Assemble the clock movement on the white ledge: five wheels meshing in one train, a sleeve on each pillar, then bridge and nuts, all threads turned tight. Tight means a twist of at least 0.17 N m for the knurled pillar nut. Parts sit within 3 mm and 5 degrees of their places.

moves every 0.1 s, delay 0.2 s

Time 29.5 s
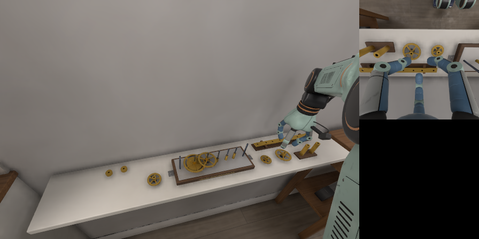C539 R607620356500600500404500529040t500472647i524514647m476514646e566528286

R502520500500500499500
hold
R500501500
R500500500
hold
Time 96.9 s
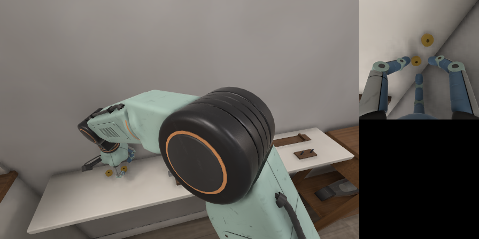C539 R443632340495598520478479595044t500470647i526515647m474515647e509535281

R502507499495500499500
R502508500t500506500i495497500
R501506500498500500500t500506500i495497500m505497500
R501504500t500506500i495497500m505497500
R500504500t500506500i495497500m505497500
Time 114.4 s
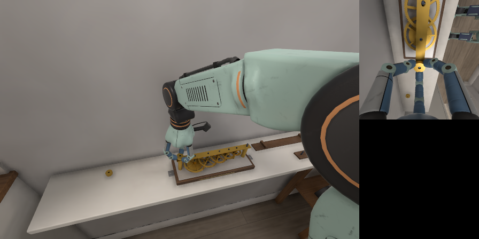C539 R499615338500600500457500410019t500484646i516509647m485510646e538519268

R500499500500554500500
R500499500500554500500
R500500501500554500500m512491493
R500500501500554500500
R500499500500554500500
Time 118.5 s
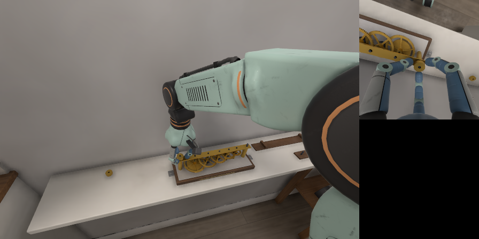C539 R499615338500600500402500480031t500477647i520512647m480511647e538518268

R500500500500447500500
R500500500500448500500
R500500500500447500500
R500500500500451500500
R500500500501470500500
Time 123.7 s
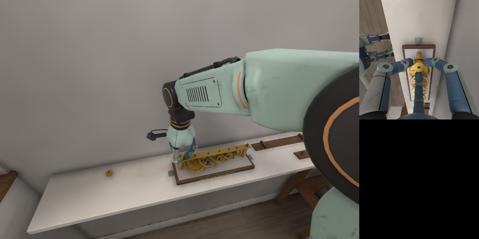C539 R499615338500600501511499599029t500477647i520511647m480511647e538518268

R500500500500448500500m500501500
R500500500500447500500
R500500500500447500500
R500500500500448500500
R500500500500446500500
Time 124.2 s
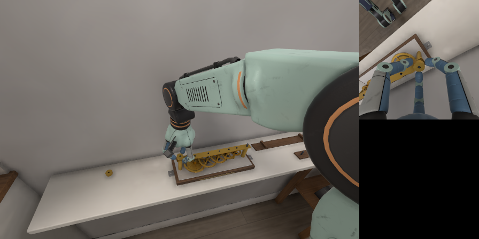C539 R499615338500600501424499565030t500477647i520511647m480512647e538518268

R500500500500448500500
R500500500500447500500
R500500500500447499500
R500500500500448499500
R500500500500448500500
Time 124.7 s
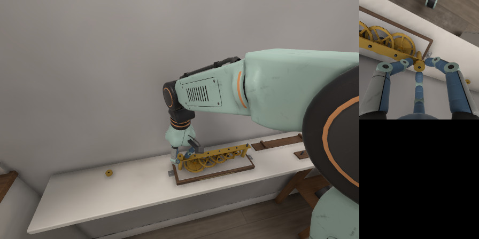C539 R499615338499600500404500471030t500477647i520511647m480512647e538518268

R500500500500448500500
R500500500500448500500
R500500500500452500500
R500500500500469500500
hold
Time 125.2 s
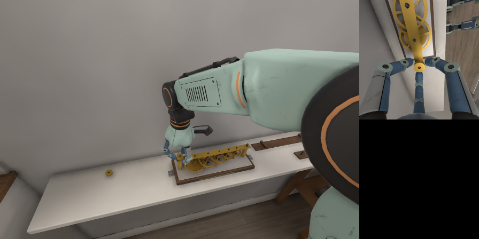C539 R499615338500600500472500404030t500477647i520511647m480512647e538519268

hold
R500500500500500500500
hold
Rt500505500i495498500m505497500
hold
Rt500505500i495497500
Rt500505500i495497500m505497500
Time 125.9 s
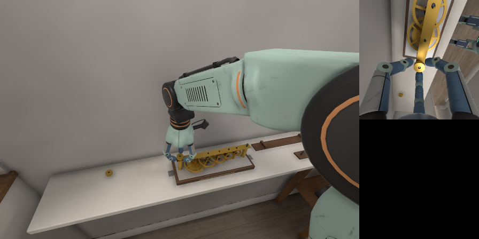C539 R499615338500600500489500401027t500479647i518511647m482511647e538519268

Rt500501499i499499499m502498499
Rt500505497i494496496m507496496
Rt500509495i489493493m512493493
Rt500511495i486492492m515491491
R500500500500504500500m514492492
R500499500500523500500
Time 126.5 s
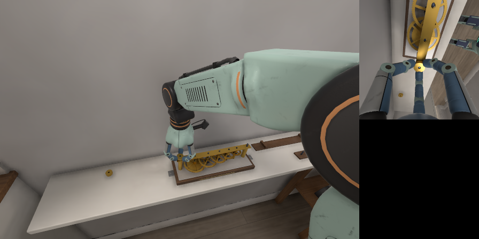C539 R499615338500600500489500401019t500483646i515509646m485509646e538519268

R500499500500543500500
R500499500500552500500
R500499500500554500500i486494493
R500499500500554500500
R500499500500554500500
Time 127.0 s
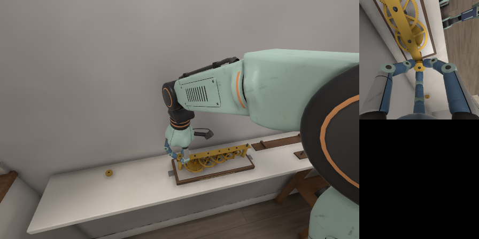C539 R499615338500600500424500435019t500483646i516508646m485509646e538519268

R500499500500554500500
R500499500500554500500
R500499500500554500500
R500499500500554500500
R500499501500554500500
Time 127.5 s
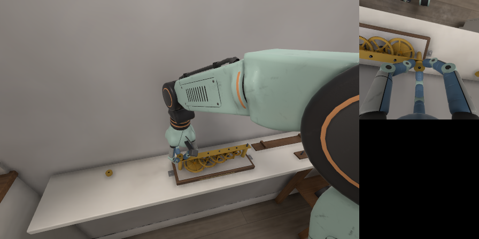C539 R499615338500600500409500541019t500483646i516508646m485509646e538519268

R500499501500554500500i485495493m512491493
R500499500501555500500
R500499500501555500500
R500499501500555500500
R500499501500555500500
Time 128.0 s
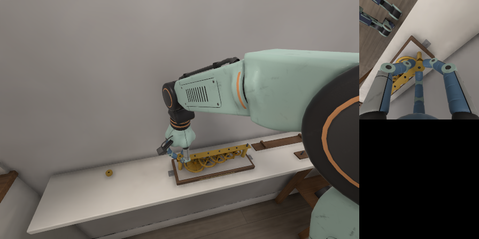C539 R499615338500600501477499597019t500482646i515509646m485508646e538518268

R500499501500555500500
R500499501500555500500
R500499500500555500500t500511495m514494493
R501499500501551500500
R501499500501532500500
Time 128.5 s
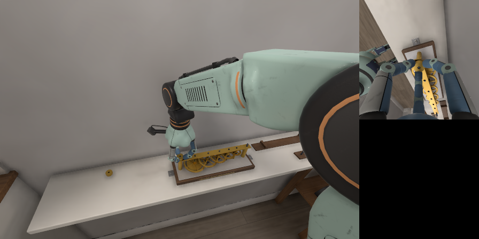C539 R499615338500600500572500570019t500482646i514509646m484508646e538519269

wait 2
R500499501500500500500
hold
Rt500508496i490495495m511495495
R501499500500499500500t500503499i497498499m504498499
R501499500500497500500t500499500i501501500m499500500
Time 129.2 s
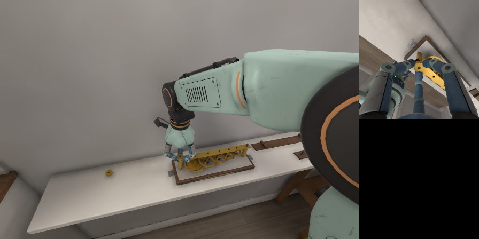C539 R499615338500600500589500546019t500482646i514509646m484508646e538519268

R500499500500491500500t500497500i503502500m497502500
R500500500500483500500t500496500i503502500m497502500
R500500500500468500500
R500500500500454500500i502501500m498502500
R500500500500449500500i502501500
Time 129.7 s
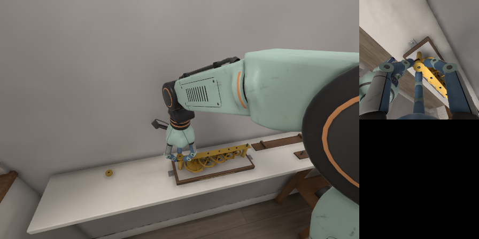C539 R499615338500600500572500570027t500478647i518510646m481510647e538518268

R500500500500448500500
R500500500500448500500
R500500500500447500500t500499500
R500500500500447500500
R500500500500448500500
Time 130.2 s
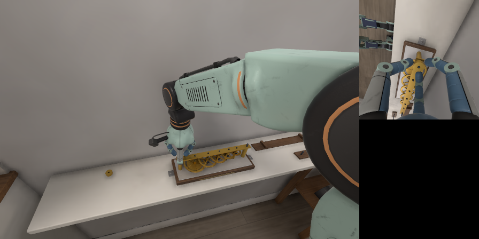C539 R499615338499600501482499598030t500477647i520511646m480511647e538518268

R500500500500447499500
R500500500500448499500
R500500500500448500500
R500500500500447500500
R500500500500447500500
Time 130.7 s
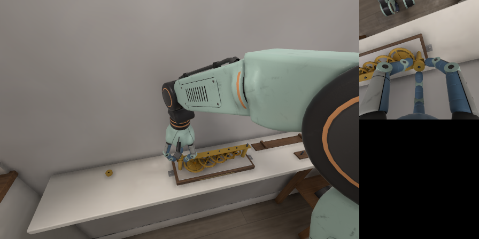C539 R499615338500600501408500539030t500476647i520511646m480511647e538518268

R500500500500448500500
R500500500500447500500
R500500500500448500500
R500500500500448500500
R500500500500447500500
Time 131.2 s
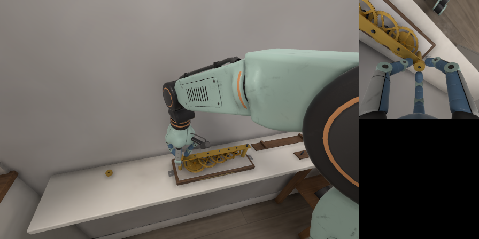C539 R499615338499600500417500444030t500476647i520511646m480511647e538518268

R500500500500447500500
R500500500500452500500
R500500500500469500500
hold
hold
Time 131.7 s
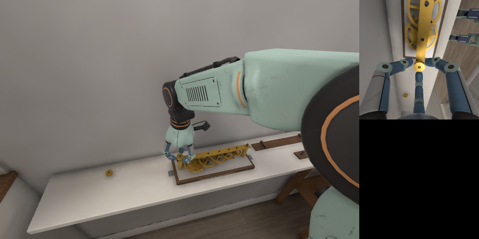C539 R499615338500600500488500401030t500476647i520511646m480511647e538519268

hold
Rt500505500i496498500m505497500
hold
Rt500505500i496498500m505497500
Rt500505500i496497500m505497500
Rt500505500i498499500m501500499
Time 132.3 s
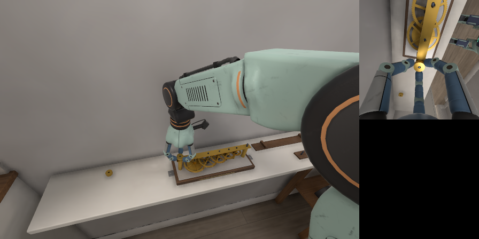C539 R499615338500600500489500401023t500481647i517510647m483509647e538519268

Rt500502499i497498499m505498498
Rt500506496i492495495m510494494
Rt500507496i490494494m512493494
R500500500500512500500
R500500500500534500500
R501500500500549500500
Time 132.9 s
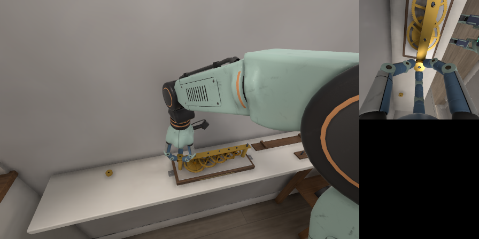C539 R499615338500600500482500402019t500483646i516509646m485509647e538519268

R501500500500554499500i489495495
R500500500500554499500t500509496i488495494m512493494
R500500500500556500500i487494494m513492493
R500499500500555500500t500510495i486494493m514492492
R500499500500555500500
